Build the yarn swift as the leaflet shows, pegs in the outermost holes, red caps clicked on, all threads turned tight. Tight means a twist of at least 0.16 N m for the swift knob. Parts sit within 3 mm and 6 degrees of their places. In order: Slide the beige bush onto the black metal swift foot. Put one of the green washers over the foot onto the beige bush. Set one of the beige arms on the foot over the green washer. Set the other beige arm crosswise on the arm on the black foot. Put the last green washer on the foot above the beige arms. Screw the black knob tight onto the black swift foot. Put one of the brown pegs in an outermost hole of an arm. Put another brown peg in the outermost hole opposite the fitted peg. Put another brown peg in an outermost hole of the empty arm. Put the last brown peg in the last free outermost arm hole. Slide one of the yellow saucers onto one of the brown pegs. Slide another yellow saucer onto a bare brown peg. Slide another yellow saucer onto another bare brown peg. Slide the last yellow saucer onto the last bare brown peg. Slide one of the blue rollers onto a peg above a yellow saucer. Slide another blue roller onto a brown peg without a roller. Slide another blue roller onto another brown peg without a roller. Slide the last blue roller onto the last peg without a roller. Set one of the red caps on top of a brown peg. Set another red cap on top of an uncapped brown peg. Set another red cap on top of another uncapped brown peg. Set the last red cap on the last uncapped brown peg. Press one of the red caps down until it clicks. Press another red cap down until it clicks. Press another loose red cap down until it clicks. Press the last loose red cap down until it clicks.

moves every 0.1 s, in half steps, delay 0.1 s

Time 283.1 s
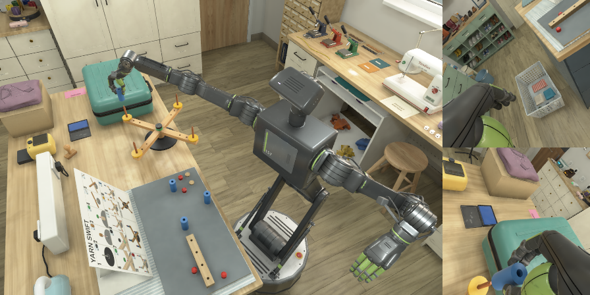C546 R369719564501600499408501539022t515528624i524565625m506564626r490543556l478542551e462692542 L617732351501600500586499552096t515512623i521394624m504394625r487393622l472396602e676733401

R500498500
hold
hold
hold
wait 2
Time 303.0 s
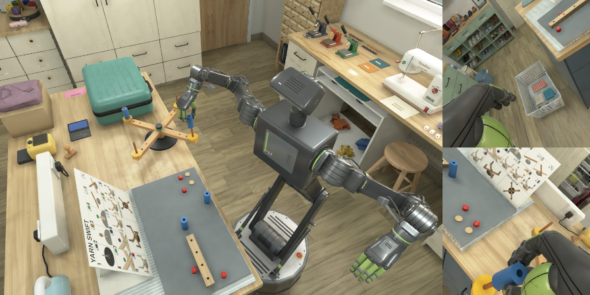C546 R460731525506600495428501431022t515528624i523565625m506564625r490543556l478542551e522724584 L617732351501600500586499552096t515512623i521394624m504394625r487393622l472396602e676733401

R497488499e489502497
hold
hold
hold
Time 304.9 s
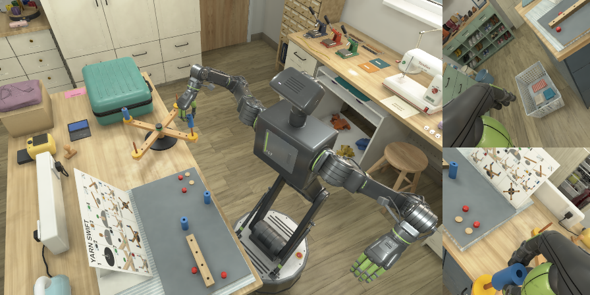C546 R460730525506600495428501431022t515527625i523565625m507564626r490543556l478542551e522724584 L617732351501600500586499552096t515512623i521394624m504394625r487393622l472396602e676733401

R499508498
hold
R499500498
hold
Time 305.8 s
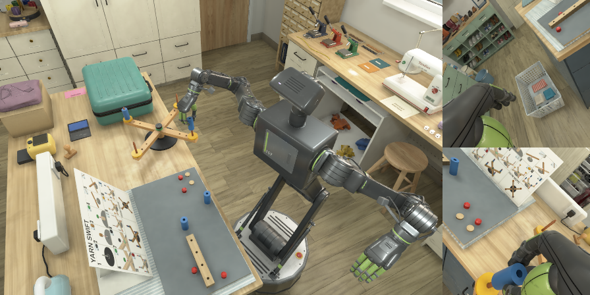C546 R461736525506600495428501430022t515527625i523565625m507564626r490543556l478542551e525726584 L617732351501600500586499552096t515512623i521394624m504394625r487393622l472396602e676733401

R502546496
R501532497500500500500
R499516498
hold
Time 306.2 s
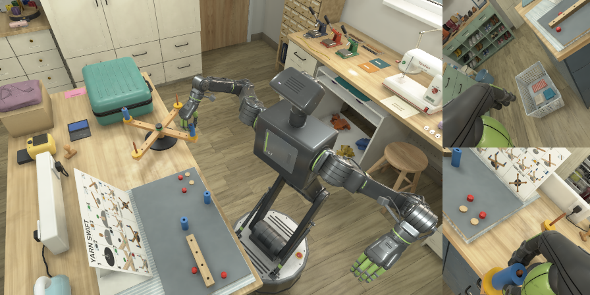C546 R462746524506600495428501430022t515527625i523565625m507564626r490543556l478542551e530729584 L617732351501600500586499552096t515512623i521394624m504394625r487393622l472396602e676733401

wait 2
R499500498t501506499i500496499m500498499
Rt500500499i500499500m500499500
Rt500498500i500502500m500502500
R497498499t500496500i499504500m500505500
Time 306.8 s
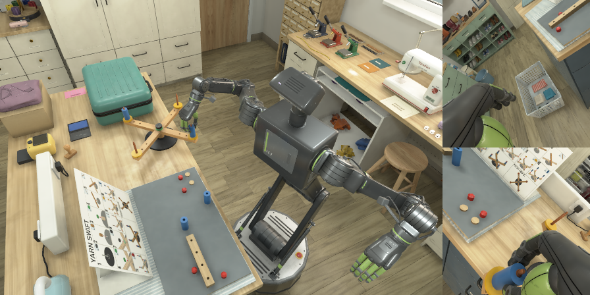C546 R462746524506600495428501430023t515526625i523565626m507564626r490543556l478542551e531729584 L617732351501600500586499552096t515512623i521394624m504394625r487393622l472396602e676733401

R496486498t500491500i500511500m500512500r500499502l500499501
R497468495t500490500i500511500m500512500r500500504l500498505
R491450485500498500500t500494500r500499504l500499504
R482440471500494500500r500497504l501498504e439476500
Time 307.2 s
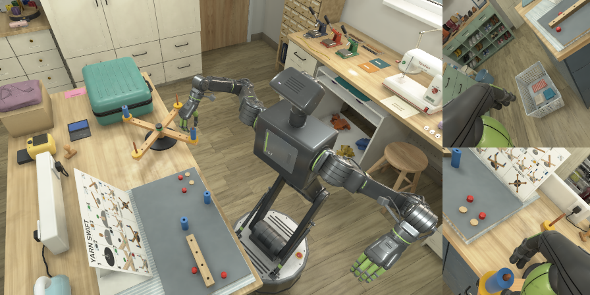C546 R461742524506600495428501430044t515517625i523576626m507576626r490542559l478540554e526726584 L617732351501600500586499552096t515512623i521394624m504394625r487393622l472396602e676733401

R467452445502490499500r500498504l501499504e411470493
R452474421503486501500r500499505l501499504
R447496408501484502500i501500500
R449510407500484500500
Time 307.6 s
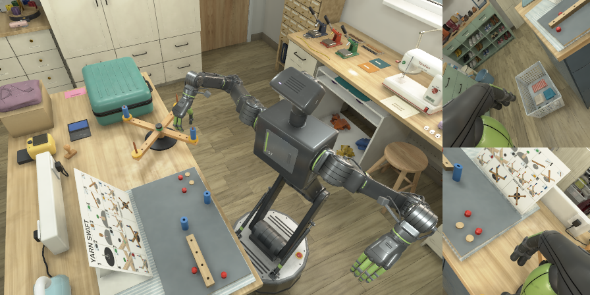C546 R455733513506600497433501425047t515516625i523578626m507578626r490540564l479539558e511721583 L617732351501600500586499552096t515512623i521394624m504394625r487393622l472396602e676733401

R453518407498482501500
R455520406499482503500
R458520404499482503500
R463518401499482503500
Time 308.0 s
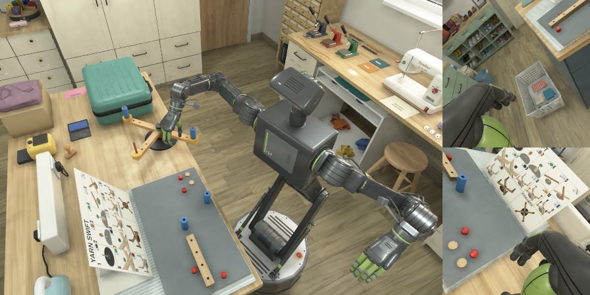C546 R445736493506600498444501417047t515516625i524578626m507578626r490540566l479539559e492712575 L617732351501600500586499552096t515512623i521394624m504394625r487393622l472396602e676733401

R468518400500482504500
R474520399499482503500
R485520397499480503500
R493518396499478503500e443474425
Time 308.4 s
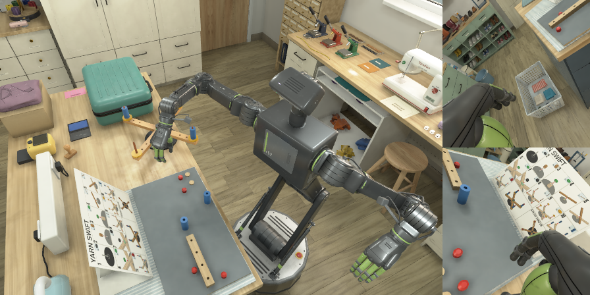C546 R438740471505600499456501410047t515516625i524578626m507578626r490540566l479539559e475706562 L617732351501600500586499552096t515512623i521394624m504394625r487393622l472396602e676733401

R502518398499478503500e448478426
R512516399499480503500
R523520399499480503500
R530516402498480504500
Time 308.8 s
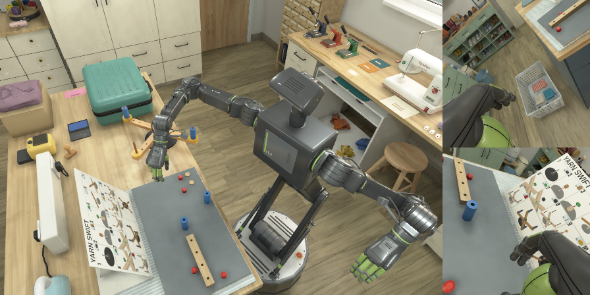C546 R439745448504600500471501404047t515516625i524578626m507578626r490540566l479539559e463701545 L617732351501600500586499552096t515512623i521394624m504394625r487393622l472396602e676733401

R539516406499480503500
R546516409499480503500e476490418
R552516412498480501500
R554516416498480501500
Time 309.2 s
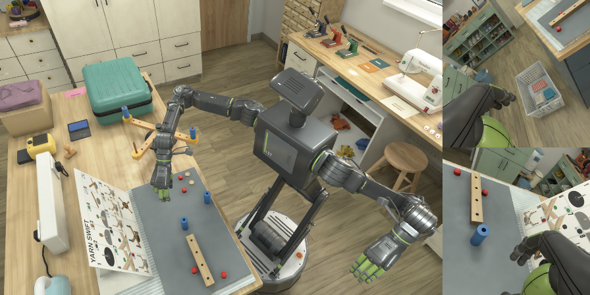C546 R448749425502600501488501401047t515516625i524578626m507578626r490540566l479539559e455699522 L617732351501600500586499552096t515512623i521394624m504394625r487393622l472396602e676733401

R552518424499482503500
R548520433499484503500
R537522452498490501500
R523522472497494499500e500504472
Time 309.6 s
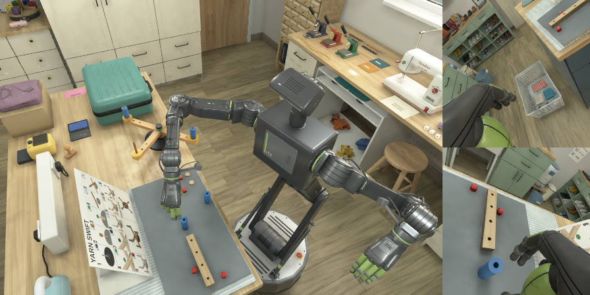C546 R458753410500600501500501400047t515516625i524578626m507578626r490540566l479539559e453701509 L617732351501600500586499552096t515512623i521394624m504394625r487393622l472396602e676733401

R510512489498496501500
hold
hold
hold
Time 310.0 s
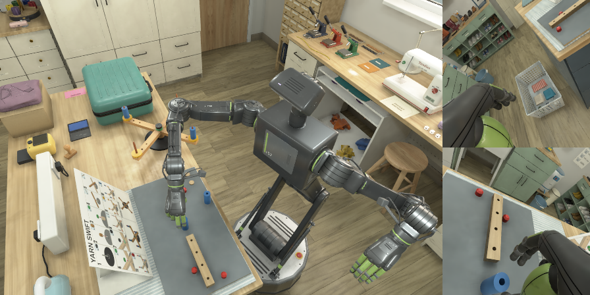C546 R461756405500600501504501400047t515516625i524578626m507578626r490540566l479539559e453701505 L617732351501600500586499552096t515512623i521394624m504394625r487393622l472396602e676733401

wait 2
R500498504
R500498507
hold
R500498504
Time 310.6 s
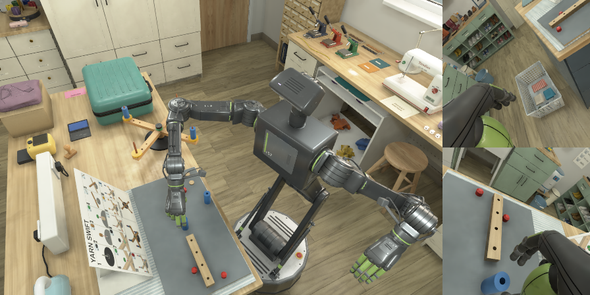C546 R461756406500600500504500400047t515516625i524578626m507578626r490540566l479539559e453701506 L617732351501600500586499552096t515512623i521394624m504394625r487393622l472396602e676733401

hold
hold
R501514506
R503528510
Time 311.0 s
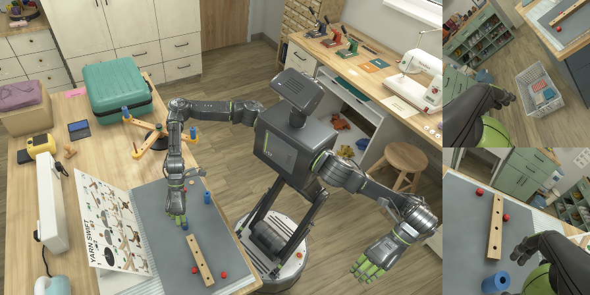C546 R461756406500600500504500400047t515516625i524578626m507578626r490540566l479539559e453701506 L617732351501600500586499552096t515512623i521394624m504394625r487393622l472396602e676733401

R502538508
R500542504
R500534504
R501524502
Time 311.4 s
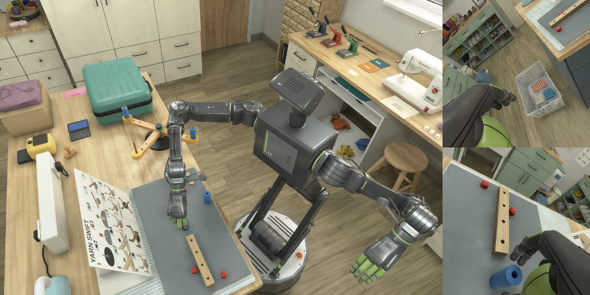C546 R462765407500600501504501400047t515516625i524578626m507578626r490540566l479539559e453705506 L617732351501600500586499552096t515512623i521394624m504394625r487393622l472396602e676733401

hold
hold
R499498503
hold
Rt500507500i500493500m499493500
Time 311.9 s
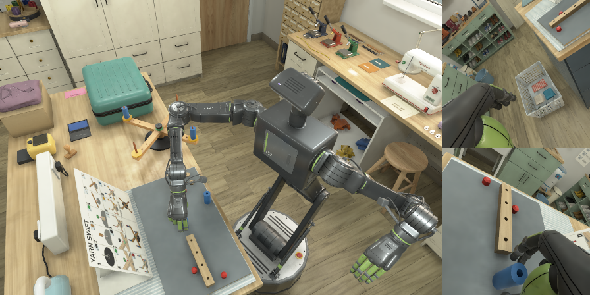C546 R462768407500600500504500400047t515516625i524578626m507578626r490540566l479539559e453706506 L617732351501600500586499552096t515512623i521394624m504394625r487393622l472396602e676733401

Rt500513500i500487500m499487500
R499500503t500513500i500487500m500487500
Rt500512500i500488500m500488500
Rt501503499i499497499m500498499
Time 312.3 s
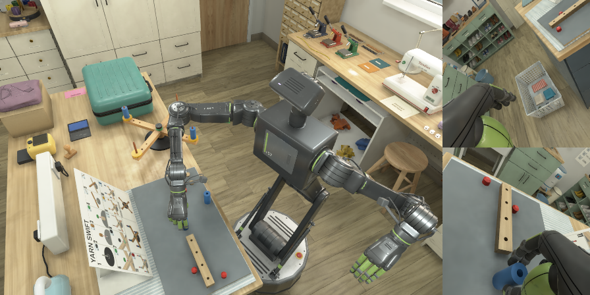C546 R462768407500600500504500400023t515527625i525565626m506565626r490540566l479539559e453707506 L617732351501600500586499552096t515512623i521394624m504394625r487393622l472396602e676733401

Rt501508497i499497498m500498498r500500498l500501498
R498498504t502512496i498496498m500497497r500500497l501500497
R496484505l501500497
R493466511500502500500t501511497i499492498m500494498r500500497l501500497
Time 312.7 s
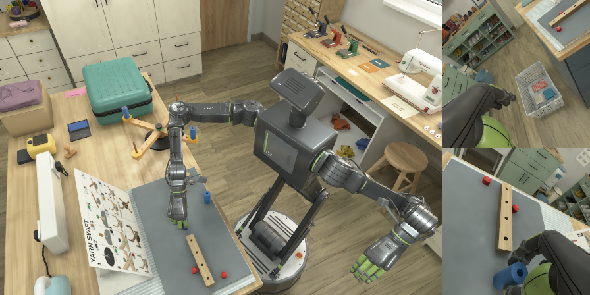C546 R462768407500600501504501400022t515528624i524566626m506565625r490540563l479539557e453707506 L617732351501600500586499552096t515512623i521394624m504394625r487393622l472396602e676733401

R481454530500508500500r500500497
R466448551499514498500r500500497l500500498e503472552
R451450569500520500500r500500497l500500498
R443454579500524500500
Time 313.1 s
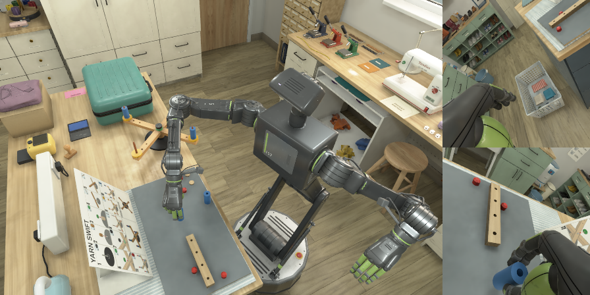C546 R456758415500600500496500400022t515528624i524565625m506565625r491540560l479539554e453702513 L617732350501600501586499552096t515512623i521394624m504394625r487393622l472396602e676733401

R440456583500524500500
R440456583500524500500i499493498r499501498l500501499
R440458583500524500500
R440458583500524500500
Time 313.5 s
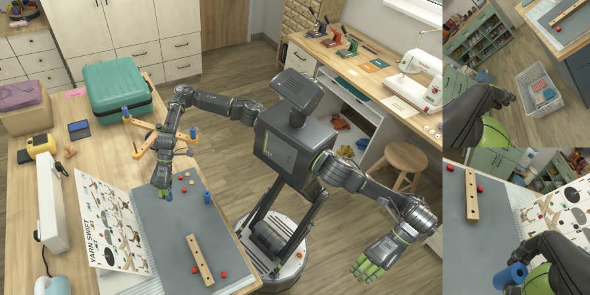C546 R443749433500600500477500403022t515528624i525565625m506565625r490540558l479540552e457700530 L617732351501600500586499552096t515512623i521394624m504394625r487393622l472396602e676733401

R440458583502526499500r500501499l500501499e525494560
R440458583502526499500e525492553
R439458581503524501500
R439458581503524501500t501512497r500502499l500501499
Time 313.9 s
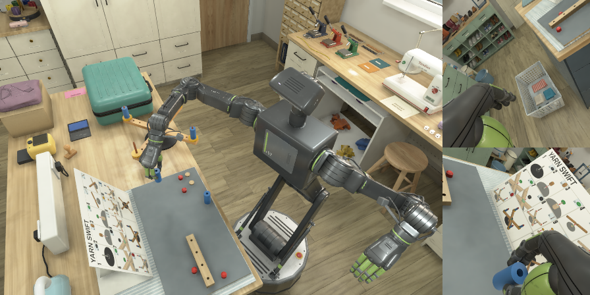C546 R428738453500600500457500410022t515528624i525565625m506565625r490541557l478541551e463700546 L617732351501600500586499552096t515512623i521394624m504394625r487393622l472396602e676733401

R439456581500524500500
R440458583500526500500
R440458583501526502500
R439458581501524502500
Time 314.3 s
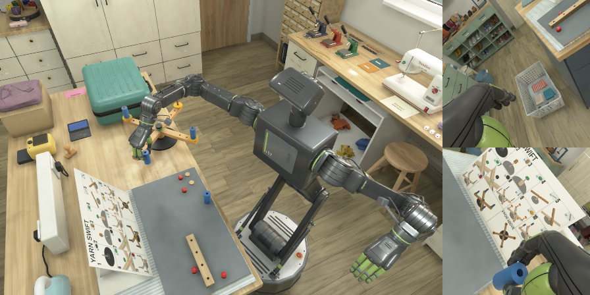C546 R416730469501600500442500418022t515528624i525565625m506565625r490543556l478542551e467701551 L617732351501600500586499552096t515512623i521394624m504394625r487393622l472396602e676733401

R441458580502524499500
R443458579502524499500
R443462576501524502500
R448468569501522502500
